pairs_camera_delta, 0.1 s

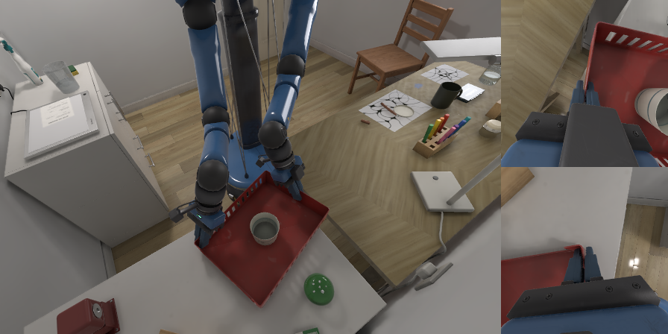R -139 211 659, -22 85 47, -76 -45 47, 9. L 151 87 732, 41 78 47, -65 61 -45, 7. Camera 1434, -8 -63 -77

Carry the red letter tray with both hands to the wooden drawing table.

R: position x=+0 y=+0 z=+2 rotation rx=+0.7 ry=+0.0 rz=+1.5 grip=-9 | L: position x=-1 y=-1 z=+1 rotation rx=+0.3 ry=+0.5 rz=-0.4 grip=-7
